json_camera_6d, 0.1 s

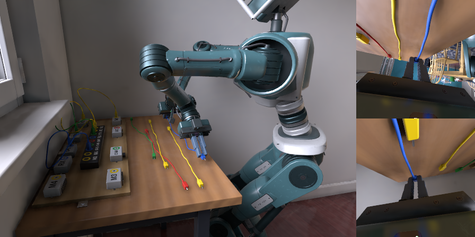R -60 -14 1217, -24 41 88, -95 9 -31, 11. L 81 118 812, 23 83 -50, 95 -9 29, 11. Base. Camera 1155, 0 -95 -30
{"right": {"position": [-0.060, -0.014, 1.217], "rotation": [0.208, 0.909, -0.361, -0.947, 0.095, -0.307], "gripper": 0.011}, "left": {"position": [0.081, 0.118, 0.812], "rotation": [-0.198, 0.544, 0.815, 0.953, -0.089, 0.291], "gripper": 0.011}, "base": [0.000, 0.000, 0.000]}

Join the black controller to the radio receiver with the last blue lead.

{"right": {"position": [-0.060, -0.042, 1.203], "rotation": [0.118, 0.890, -0.441, -0.967, 0.002, -0.254], "gripper": 0.000}, "left": {"position": [0.075, 0.082, 0.810], "rotation": [-0.259, 0.484, 0.836, 0.940, -0.071, 0.333], "gripper": 0.000}, "base": [0.000, 0.000, 0.000]}
